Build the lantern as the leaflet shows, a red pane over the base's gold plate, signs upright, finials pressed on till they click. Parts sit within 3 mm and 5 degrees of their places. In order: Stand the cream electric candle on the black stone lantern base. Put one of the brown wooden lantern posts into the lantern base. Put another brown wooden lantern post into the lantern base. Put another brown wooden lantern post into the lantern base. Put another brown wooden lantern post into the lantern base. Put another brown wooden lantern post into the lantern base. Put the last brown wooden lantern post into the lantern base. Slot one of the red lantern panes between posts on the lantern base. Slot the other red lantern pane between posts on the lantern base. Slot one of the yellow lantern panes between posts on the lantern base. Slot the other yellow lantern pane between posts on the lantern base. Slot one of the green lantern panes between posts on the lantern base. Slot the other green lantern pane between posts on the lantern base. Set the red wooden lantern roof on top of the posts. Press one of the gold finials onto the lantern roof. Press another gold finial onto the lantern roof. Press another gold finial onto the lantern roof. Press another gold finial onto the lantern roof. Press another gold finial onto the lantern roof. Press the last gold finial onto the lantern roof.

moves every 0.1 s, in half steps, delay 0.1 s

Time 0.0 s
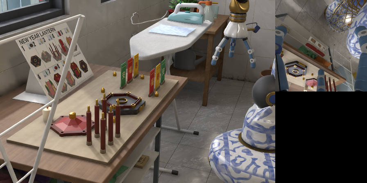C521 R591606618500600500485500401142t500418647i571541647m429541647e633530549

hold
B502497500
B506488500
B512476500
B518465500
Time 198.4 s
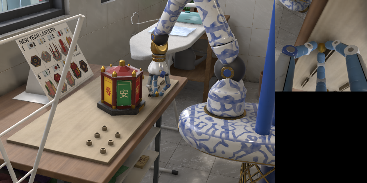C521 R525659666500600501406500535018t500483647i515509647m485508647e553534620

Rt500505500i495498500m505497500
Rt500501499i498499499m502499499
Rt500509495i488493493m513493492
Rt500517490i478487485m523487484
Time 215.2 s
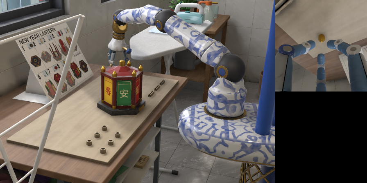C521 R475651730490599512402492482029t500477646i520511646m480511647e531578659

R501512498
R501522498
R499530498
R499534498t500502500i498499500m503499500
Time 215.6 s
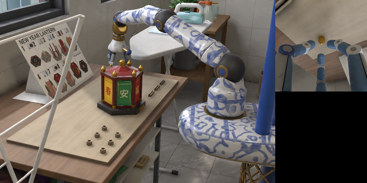C521 R474654730490599512402492482029t500477646i520511646m480511647e530579659

R498528499t500505500i496498500m505498500
R500518500i496498500m505497500
Rt500505500i496498500m505497500
Rt500504500i496498500m505497500
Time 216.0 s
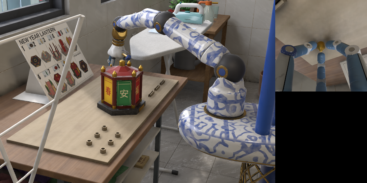C521 R474659730490599512402492482021t500482646i517509646m485509647e530580659

R500500500t500504500i496498500m505497500
Ri496498500m503498500
Rt500504498i494497497m507496496
Rt500513493i483490489m517490488
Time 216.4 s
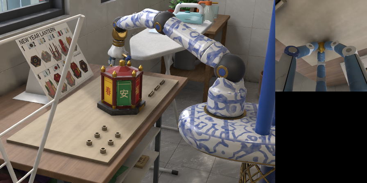C521 R474659730490599513402492482014t500485647i514508647m488507648e530580659

Rt500521488i474485481m527485480
Rt500522486i473485479m528484478
R501496498t500522487i473485480
R500480492500502500500t500516492i480488487m521488486
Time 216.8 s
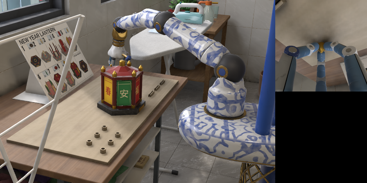C521 R474659730490599512402492482011t500487645i512508646m489506646e530580659

R499462481500504500500t500514493i481488488m520489487
R500446454500508500500
R498440429500512500500t500515492i481489488
R499438411501512498500t500516491i480488487m521489486
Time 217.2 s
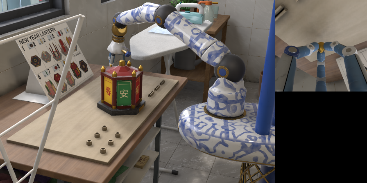C521 R474649721490599514401492488012t500486646i513507646m489506646e530568651

R500444407499512498500t500518489i477487484m524487483
R499446404499512498500t500520488i475485482m526486481e507432421
R499448402498514499500t500521487i474484480m527485479
R499450402499514498500
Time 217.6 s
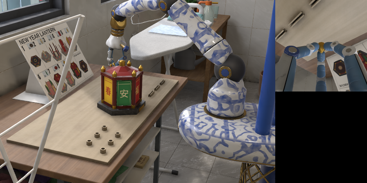C521 R474638702491598515400491497011t500487645i513508646m489506646e532552634

R501452403499512498500
R499454402499512498500
R499454402499514498500
R497454402499514498500
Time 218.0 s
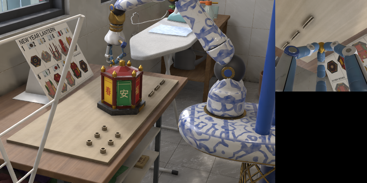C521 R474628682492599515401491506011t500487645i513508646m489506646e538542621

R499454402498514499500
R500456401498512499500
R499460402499512498500
R500464409501512498500
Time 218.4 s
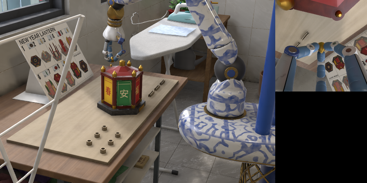C521 R474619661493599516402491515011t500487645i513508646m489506646e545536610

R499472417501512498500
R500484440
R499498465t500518490i477485483m525487482
R500502485498502499500t500514493i482487488m520490487
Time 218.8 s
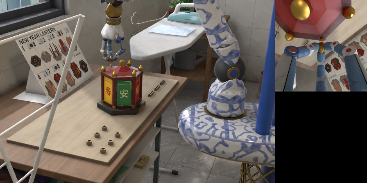C521 R474615649495598516403491521011t500487645i513508646m489506646e549533605

hold
hold
hold
R499502502
R499506502
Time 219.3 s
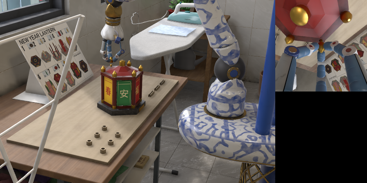C521 R474616648495599516403491522012t500486646i513507646m489506646e550533605

R499510502
R499510502
R500510500
R500512500
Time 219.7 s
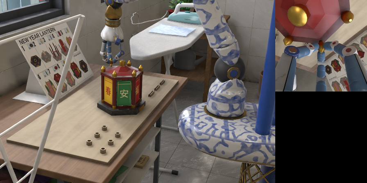C521 R474617648495599516403491522012t500486646i513507646m489506646e549534605

R500512500
R500510500
R500510500
R500510500
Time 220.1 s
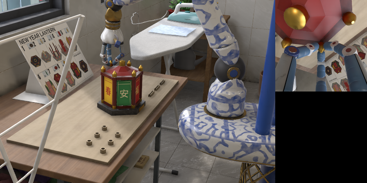C521 R474620648495599516403491522012t500486646i513507646m489506646e548534605

R500514500t500517490i479487485m522488485
R500516500t500519489i476485483m525487483
R500518500t500521487i474484480m527485479
hold
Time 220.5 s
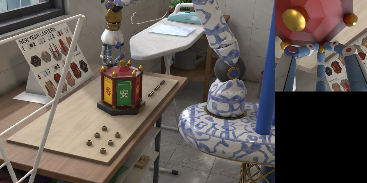C521 R474620648494599516403491522011t500487645i513507645m489507646e548534605

Ri474485481m527484479
Rt500520488
hold
R498512499t500512494i484491491m516491490
R500504500t500501499i498499499m502499499
R499500502500498500500t500499500i501500500m499500500
